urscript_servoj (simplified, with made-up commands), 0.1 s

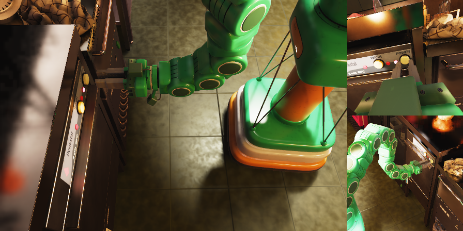R joints -34 21 -3 32 33 -32 8, 735 283 820, 99 11 0, 11 -99 0, 20. Camera 511 702 1399, 3 -49 -87, -100 -9 1
servoj([-0.5909, 0.3598, -0.0508, 0.5586, 0.5696, -0.5635, 0.1363])
rq_move(200)

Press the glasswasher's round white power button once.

servoj([-0.6542, 0.3539, -0.0227, 0.5870, 0.5941, -0.5938, 0.1698])
rq_move(111)
